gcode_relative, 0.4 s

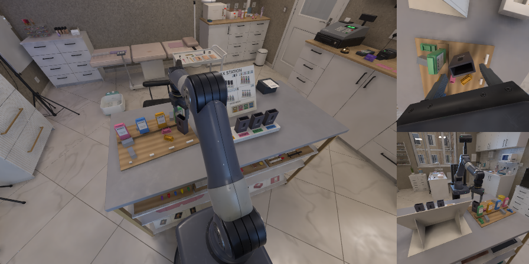R 646 18 1033, 0 0 -100, -88 -48 0, 79. Base. Head -18 48. Camera 17 129 1575, 64 -21 -74, -32 -95 0

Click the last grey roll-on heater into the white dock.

G91 G1 X0.5 Y0.6 Z-6.6 A-0.2 B0.1 C-0.2 S78.6
